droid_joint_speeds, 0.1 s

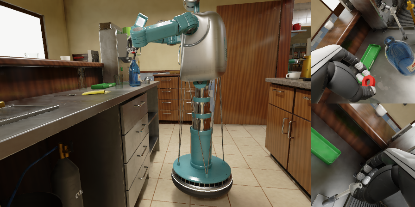R joints 94 17 -87 70 63 -63 44, 637 -53 1121, 4 1 -100, 97 25 4, 20, tips 15 29 125, 21 64 125, 4 65 125. L joints 68 44 -44 124 56 -102 49, 459 187 1168, 0 0 -100, -98 18 0, 22, tips 15 -25 125, 21 -62 126, 4 -62 126. Torso joints 396. Base. Camera -274 1358 1026, 43 -89 -18, -90 -43 -4

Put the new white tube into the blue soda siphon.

[-0.03, 0.00, -0.01, -0.02, -0.02, 0.03, 0.00, 0.79, 0.000, 0.000, 0.000, 0.000, 0.000, 0.000, 0.000, 0.000, 0.000, 0.00, 0.00, 0.00, 0.00, 0.00, 0.00, 0.00, 0.93, 0.000, 0.000, 0.000, 0.000, 0.000, 0.000, 0.000, 0.000, 0.000, 0.000, 0.000, 0.000, 0.00]
